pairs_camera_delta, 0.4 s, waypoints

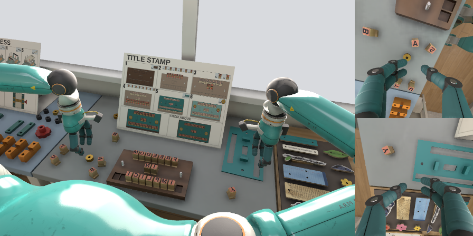R 250 120 731, -1 78 62, 10 -62 78, 28, tips 0 -23 145, 12 22 147, -12 22 147. L -303 90 778, -1 78 63, -1 63 -78, 28, tips 0 23 145, 12 -22 147, -12 -22 146. Base. Camera 1451, 1 -78 -63

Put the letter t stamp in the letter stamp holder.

R: rotation rx=+0.0 ry=+0.0 rz=+0.0 thumb thumb_x=+0 thumb_y=+0 thumb_z=+0 index index_x=+0 index_y=+0 index_z=+0 middle middle_x=+0 middle_y=+0 middle_z=+0 | L: position x=-108 y=-15 z=+59 rotation rx=+0.0 ry=+4.5 rz=+3.9 grip=+1 thumb thumb_x=+0 thumb_y=+0 thumb_z=+0 index index_x=+0 index_y=+0 index_z=+0 middle middle_x=+0 middle_y=+0 middle_z=+0 | base forward=+0 left=+0 turn_left=+0.0
